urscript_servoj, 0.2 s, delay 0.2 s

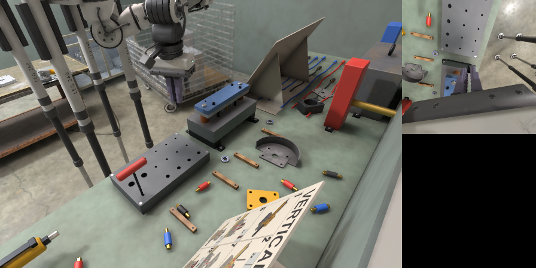R joints -41 105 81 120 73 90 -1, 619 -146 1033, 0 0 -100, -98 -20 0, 9. Torso joints 669. Base. Camera 966 -596 1343, -41 67 -62, 87 48 -5
servoj([-0.7223, 1.8383, 1.4205, 2.0980, 1.2657, 1.5647, -0.0223])
rq_move(235)
set_torso([0.669])
set_base([0.000, 0.000, 0.0000])

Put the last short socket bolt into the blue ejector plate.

servoj([-0.8556, 1.8583, 1.4263, 2.0807, 1.2542, 1.5602, -0.1811])
rq_move(254)
set_base([0.000, 0.000, -0.0001])
